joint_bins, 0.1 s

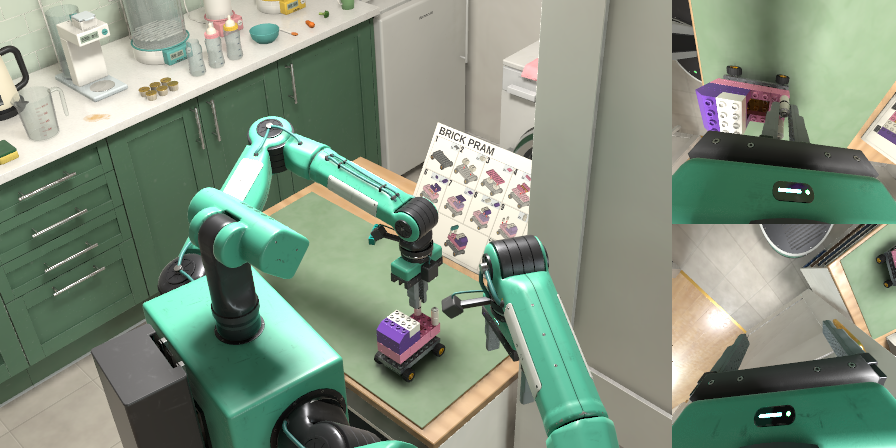R joints 133 65 -92 125 -52 108 -96, 364 -293 352, 0 0 -100, 30 96 0, 110. L joints 108 37 -106 114 101 -79 -5, 509 132 126, 0 0 -100, 98 20 0, 14. Torso joints 644. Base. Camera -309 -966 1314, 41 70 -58, 83 -55 -8

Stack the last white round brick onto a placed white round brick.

128 128 128 128 128 128 128 255 127 128 128 128 127 128 128 1 128 128 128 128
